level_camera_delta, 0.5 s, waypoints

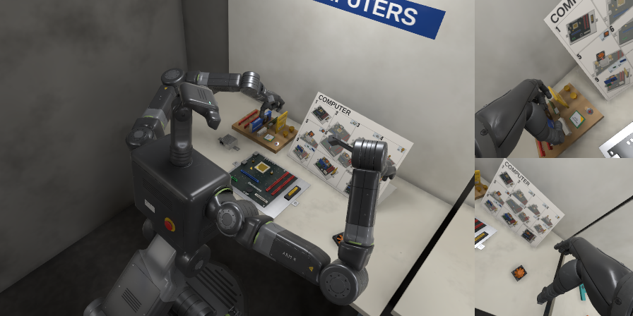R 367 776 706, 0 100 0, 69 0 72, 96, tips 15 -12 123, 21 106 124, 4 106 125, -13 107 122, -28 104 102. L 151 956 1263, 3 100 2, -80 4 -60, 34, tips 15 -13 110, 15 -80 110, 6 -43 75, -10 -40 66, -21 -39 60. Base. Camera 1110, 0 69 72, 100 -1 0

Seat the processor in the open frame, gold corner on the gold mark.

R500500501500500500500 L499587497499518500501t500500500i500500500m501500500r500500500l499500500
